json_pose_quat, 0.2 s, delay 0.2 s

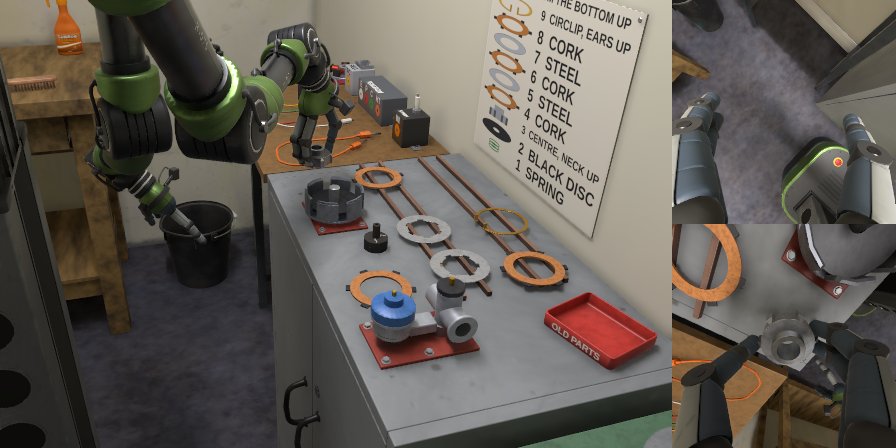R 426 315 974, -1 0 -100, -81 -58 1, 51, tips 0 -34 145, 12 34 147, -12 34 147. L 145 509 738, 33 33 -88, 63 -77 -5, 126, tips 0 75 145, 12 -74 147, -12 -74 147. Base. Camera 86 -822 1500, 27 82 -50, 95 -31 2
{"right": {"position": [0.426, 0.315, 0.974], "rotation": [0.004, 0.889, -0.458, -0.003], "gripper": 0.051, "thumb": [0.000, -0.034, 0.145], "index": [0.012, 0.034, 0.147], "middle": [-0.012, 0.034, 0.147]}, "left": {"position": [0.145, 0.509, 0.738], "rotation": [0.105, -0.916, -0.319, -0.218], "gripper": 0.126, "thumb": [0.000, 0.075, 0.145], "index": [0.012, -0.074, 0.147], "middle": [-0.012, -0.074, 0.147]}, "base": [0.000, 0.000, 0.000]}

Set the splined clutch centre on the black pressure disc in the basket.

{"right": {"position": [0.425, 0.222, 1.001], "rotation": [0.007, 0.875, -0.485, -0.002], "gripper": 0.036, "thumb": [0.000, -0.007, 0.137], "index": [0.012, 0.011, 0.142], "middle": [-0.012, 0.012, 0.141]}, "left": {"rotation": [0.106, -0.916, -0.318, -0.219]}}
